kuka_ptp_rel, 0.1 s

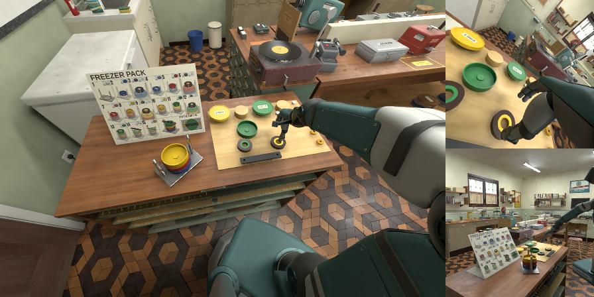R joints -24 3 122 18 1, 494 213 922, 0 1 -100, 92 40 1, 72, tips 15 3 124, 21 90 125, 4 90 125. Torso joints 481. Base. Head 30 56. Camera 2 208 1421, 49 28 -83, 49 -87 0

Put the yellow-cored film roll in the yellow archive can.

PTP_REL {A1 0.32, A2 0.52, A3 0.29, A4 -0.76, A5 -0.21}
